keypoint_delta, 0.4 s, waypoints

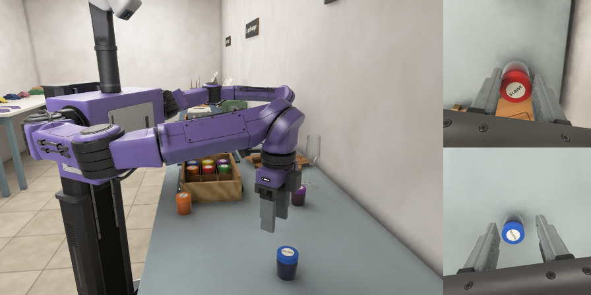R 108 330 540, -1 100 0, 59 0 81, 51. L 285 384 1334, 0 100 0, 99 0 -16, 43. Base. Camera 434, 0 30 95, 100 1 0

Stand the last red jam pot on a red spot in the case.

R514522470499500501505500496 L500500500495501501504501500 B500500500
